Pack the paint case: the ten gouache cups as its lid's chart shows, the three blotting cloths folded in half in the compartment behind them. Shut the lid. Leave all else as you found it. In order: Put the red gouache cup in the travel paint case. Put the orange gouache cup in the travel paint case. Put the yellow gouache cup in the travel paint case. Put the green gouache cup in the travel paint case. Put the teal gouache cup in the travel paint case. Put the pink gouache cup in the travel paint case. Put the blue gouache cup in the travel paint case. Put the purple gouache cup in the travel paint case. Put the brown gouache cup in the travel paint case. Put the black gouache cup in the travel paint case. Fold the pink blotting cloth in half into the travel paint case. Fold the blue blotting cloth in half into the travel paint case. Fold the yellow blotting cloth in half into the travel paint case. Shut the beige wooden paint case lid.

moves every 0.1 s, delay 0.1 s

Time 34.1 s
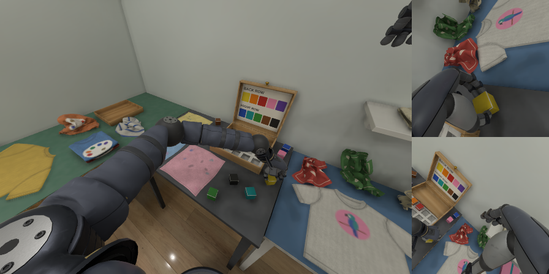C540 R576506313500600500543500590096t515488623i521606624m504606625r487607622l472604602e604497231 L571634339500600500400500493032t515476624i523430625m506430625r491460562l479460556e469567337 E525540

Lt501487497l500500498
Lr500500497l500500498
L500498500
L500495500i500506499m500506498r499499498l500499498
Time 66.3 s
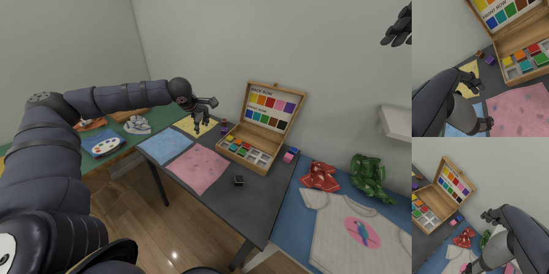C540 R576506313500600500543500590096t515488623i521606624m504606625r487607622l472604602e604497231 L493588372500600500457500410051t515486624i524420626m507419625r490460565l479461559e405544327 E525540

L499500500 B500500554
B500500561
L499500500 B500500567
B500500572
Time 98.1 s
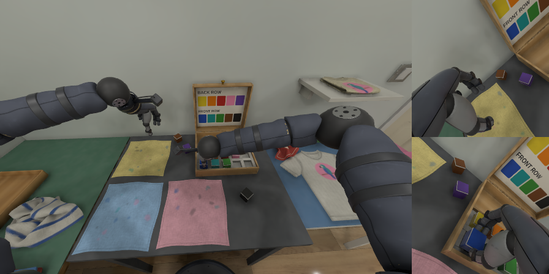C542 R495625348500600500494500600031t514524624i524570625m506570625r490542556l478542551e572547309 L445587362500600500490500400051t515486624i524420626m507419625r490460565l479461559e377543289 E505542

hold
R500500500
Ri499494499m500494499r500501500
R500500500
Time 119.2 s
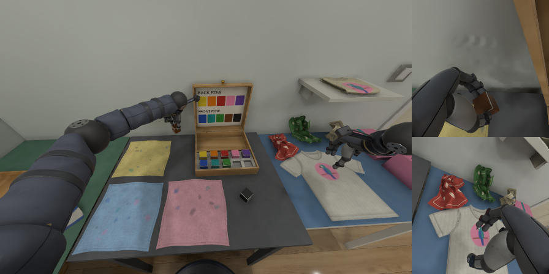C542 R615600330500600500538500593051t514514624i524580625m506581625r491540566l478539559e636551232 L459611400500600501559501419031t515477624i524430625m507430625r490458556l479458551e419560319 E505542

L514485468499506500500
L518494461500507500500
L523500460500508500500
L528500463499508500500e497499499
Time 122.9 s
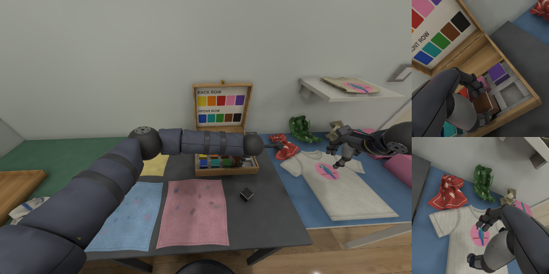C542 R615599331500600500538500593051t514514624i524580625m506581625r491540566l478539559e636551232 L535624351500600500504500400031t515477624i524430625m507430625r490458556l479458551e455569320 E505542

hold
hold
hold
Lt500493499i500504499m500503499
Lt501500500i500501500m500501500
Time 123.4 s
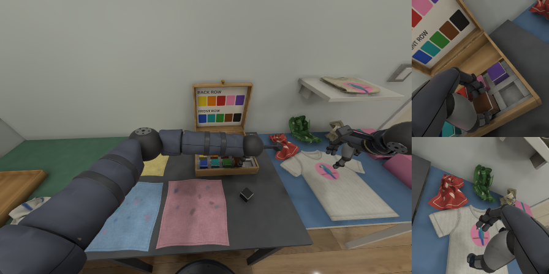C542 R615599331500600500538500593051t514514624i524580625m506581625r491540566l478539559e636551232 L535625351500600500504500400031t515477624i524430625m507430625r490458556l479458551e456569320 E505542

Lt500501500i500498500m500498500
Lt500502500i500497500m500497500
hold
Lm500499500
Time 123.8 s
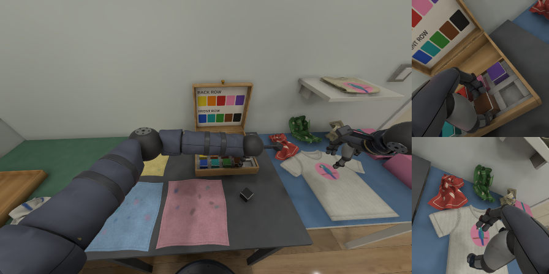C542 R615600331500600500538500593051t514514624i524580625m506581625r491540566l478539559e636551232 L535625351500600500504500400036t515479624i524428625m507428625r490458556l479458551e455569320 E505542

Lr500500503l500500502
Lr500501504l500501503
Lr500503504l501502506
Lr500501505
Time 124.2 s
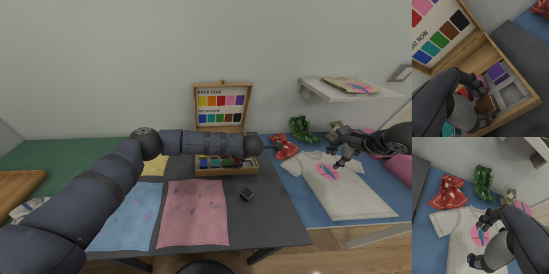C542 R615600331500600500538500593051t514514624i524580625m506581625r491540566l478539559e636551232 L535625351500600500504500400037t515480624i524427625m507427625r490458559l478459553e455569320 E505542

Ll500500503
L500499500r500500504l500500502
L500496500r500500502l500500502
L500490499r500500502
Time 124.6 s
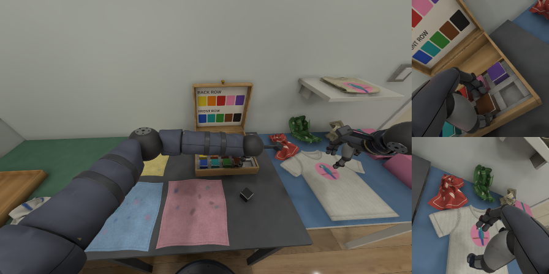C542 R615600331500600500538500593051t514514624i524580625m506581625r491540566l478539559e636551232 L535625351500600500504500400037t515480624i524427625m507427625r490460565l479460558e456569320 E505542

L500483499e500487502
L500477498500501500500i499499500m500499500l500501501
L500473496500503500500
L500476490500508500500t500501500i500498500m500498500
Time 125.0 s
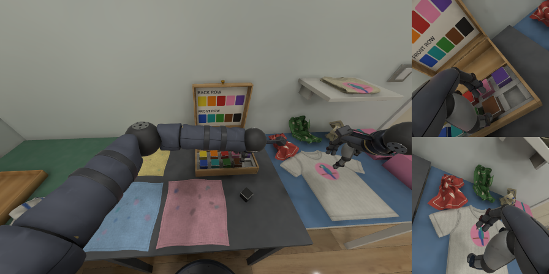C542 R615600331500600500538500593051t514514624i524580625m506581625r491540566l478539559e636551232 L535615350500600500502500400038t515480624i523427625m507427625r490460566l479461560e455563321 E505542

L501484482500513500500i500499500
L502493477500516500500t500502500i500498500m500498500
L502498476500517500500i500499500
L502501476500517500500t500503500i500498500m500498500
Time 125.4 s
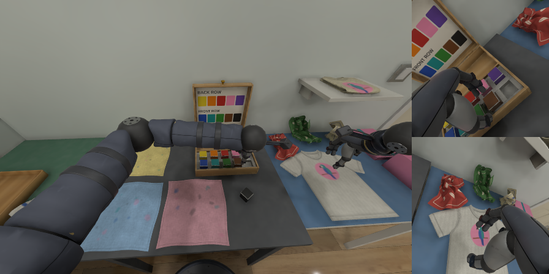C542 R615600331500600500538500593051t514514624i524580625m506581625r491540566l478539559e636551232 L536611341500600501480501402042t515481624i524425625m507424625r490460566l479461560e450562321 E505542

L501501477499517500500e489497501
L502501476499517500500t500502500i500498500
L502500476500517500500
L502501476500517500500t500502500i500498500m500498500
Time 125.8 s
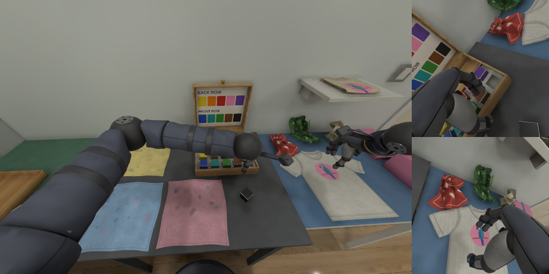C542 R615600331500600500538500593051t514514624i524580625m506581625r491540566l478539559e636551232 L537612332500600500459500409045t515483624i524423625m507423625r490460566l479461560e446561322 E505542

L502501477500517500500
L502501477499517500500t500502500i500498500m500498500
L502501476499517500500
L501505477500516500500t501502500m499498500
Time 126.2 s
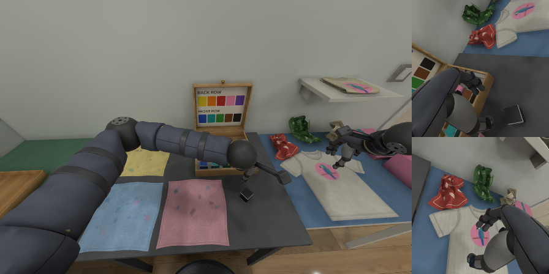C542 R615600331500600500538500593051t514514624i524580625m506581625r491540566l478539559e636551232 L538612322500600500437500422049t514485624i524421625m507421625r490460566l479461560e443562322 E505542

L501513480500514500500i500499500
L501519486500510500500m500499500e498508499
L501521494
L500518499
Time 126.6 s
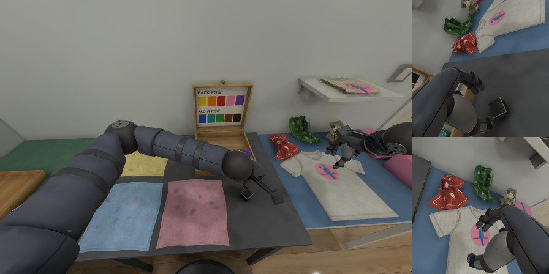C542 R615600331500600500538500593051t514514624i524580625m506581625r491540566l478539559e636552232 L538618314500600501424500435052t515487624i524420625m506419625r490460566l479461560e442565322 E505542

L500513500
L500507500500500500500
hold
hold
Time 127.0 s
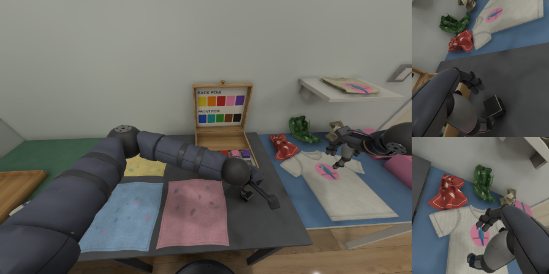C542 R615600331500600500538500593051t514514624i524580625m506581625r491540566l478539559e636551232 L538623314500600500424500435052t515487624i524420625m507419625r490460566l479461560e442568321 E505542

hold
L500503500500501500500
L500507500
L500512501500501500500
L500516501500502500500
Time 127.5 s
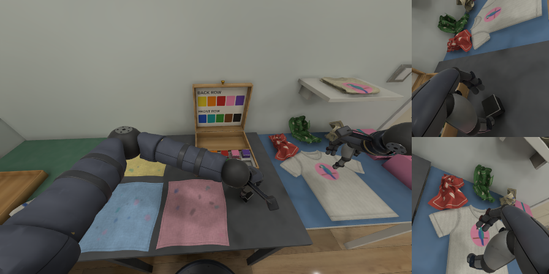C542 R615600331500600500538500593051t514514624i524580625m506581625r491540566l478539559e636551232 L538625314500600500423500436052t515487624i524420625m507419625r490460566l479461560e442569321 E505542

L500517501
L500515500
L500511499
L500507499
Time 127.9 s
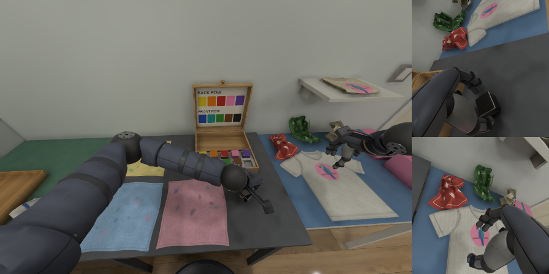C542 R615600331500600500538500593051t514514624i524580625m506581625r491540566l478539559e636551232 L538632314500600500422500437052t515487624i524420625m507419625r490460566l479461560e441574320 E505542

L500503500
hold
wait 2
Lt500491500i500508500m500508500
Lt500488500i500512500m500512500
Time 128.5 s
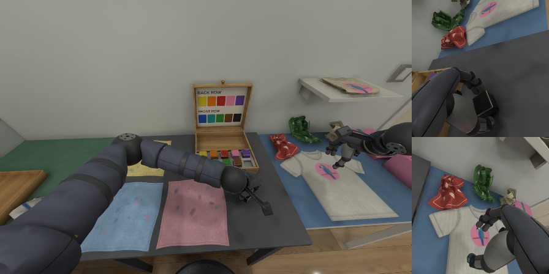C542 R615600331500600500538500593051t514514624i524580625m506581625r491540566l478539559e636551232 L539633315500600500422500437052t515487624i524420625m507419625r490460566l479461560e441575320 E505542

Lt500488500i500512500m500512500
Lt500499500i500501500m500501500
Lt500498499i500499499m500499499r500500499l500500499
Lt501492498i499502499m499501499r500500497l501500497
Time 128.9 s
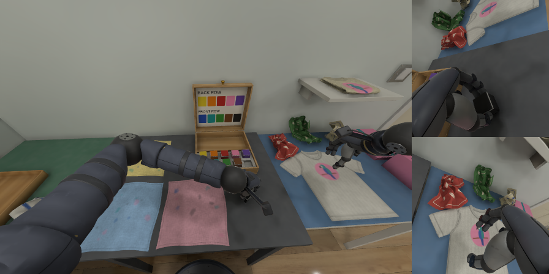C542 R615600331500600500538500593051t514514624i524580625m506581625r491540566l478539559e636551232 L539633315500600500422500437034t515478625i524430626m507429626r490460566l479461560e441575320 E505542

Lt501488497i499505499m499504498
Lt501490498m500505498r500500497l501499497
Lt500489497i499509498m500508498r500500497l501499497
Lt500489498
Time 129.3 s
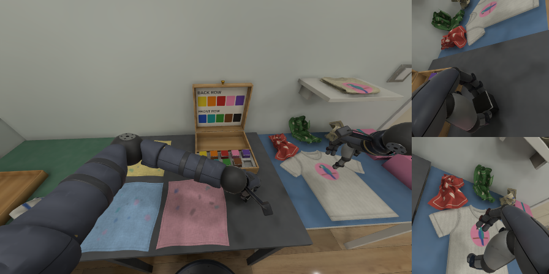C542 R615600331500600500538500593051t514514624i524580625m506581625r491540566l478539559e636551232 L539633315500600500422500437032t516476624i523429625m506429625r490460563l479461557e441575320 E505542

Lr500500497l500500498
Lt501488498i500507499m500506499l500500498
Lt501487497i500506499m500505499r500499497l500500498
L500498500
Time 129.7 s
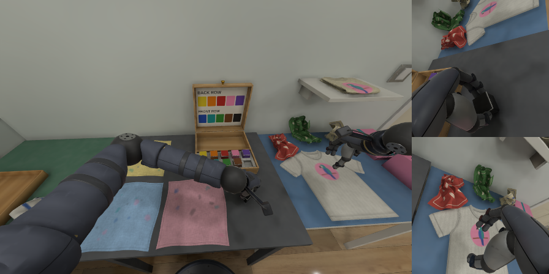C542 R615600331500600500538500593051t514514624i524580625m506581625r491540566l478539559e636551232 L539633315500600500422500437032t515477624i523430625m506430625r490460559l479460554e441575320 E505542

L500495500l500499498e500493502
L500489500500499500500r499499499
L500482500500498500500
L500476500500497500500
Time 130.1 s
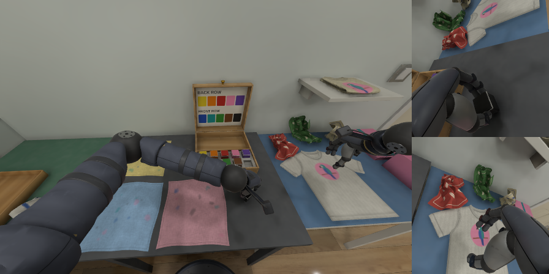C542 R615600330500600500538500593051t514514624i524580625m506581625r491540566l478539559e636551232 L539631315500600500423500437032t515476624i524430625m506430625r490459557l479459551e442572320 E505542

L500472500500497500500r500499499l500499500
L500470500500497500500
L500468500500497500500e501480503
L501470504500494500500e505481502
